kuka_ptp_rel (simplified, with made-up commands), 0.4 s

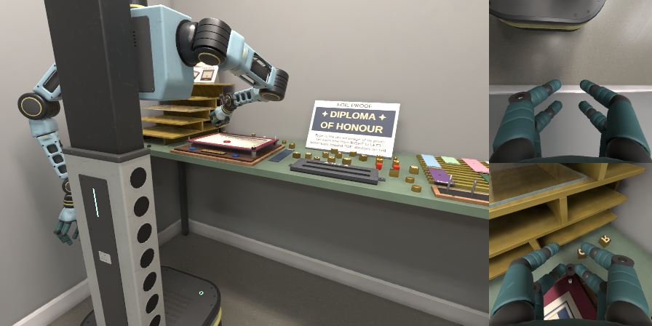R joints 65 29 -86 85 -118 23 -83, 590 45 898, 48 68 -55, 82 -58 0, 29, tips 18 -22 131, 19 22 131, -19 14 131, -19 -14 131. L joints -33 44 -47 69 24 -24 38, -39 359 483, -19 0 -98, -98 0 19, 25, tips 18 21 131, 19 -21 131, -19 -21 131, -19 21 131. Torso joints 700. Base. Camera -582 -608 1074, 88 37 -29, 39 -92 2

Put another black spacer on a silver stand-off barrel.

R: PTP_REL {A1 -0.86, A2 1.73, A3 0.09, A4 1.82, A5 -1.13, A6 -0.31, A7 0.56}
R: GRIP(28.4)
L: GRIP(25.5)
